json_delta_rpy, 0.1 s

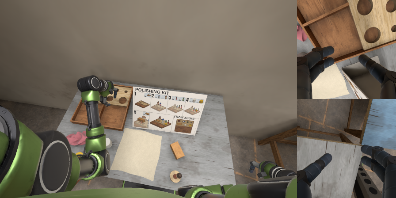R 190 -482 161, -13 -13 -98, -95 -26 16, 53, tips 0 -36 146, 12 34 146, -12 34 146. L 490 306 180, -1 2 -100, 89 -46 -2, 45, tips 0 31 146, 12 -31 147, -12 -30 146. Base. Camera 100 11 887, 52 8 -85, 16 -99 0

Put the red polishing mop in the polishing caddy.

{"left": {"position": {"x": -16.2, "y": -19.9, "z": 0.6}, "rotation": {"roll": -0.1, "pitch": -0.2, "yaw": -3.1}, "grip": 0.37}}
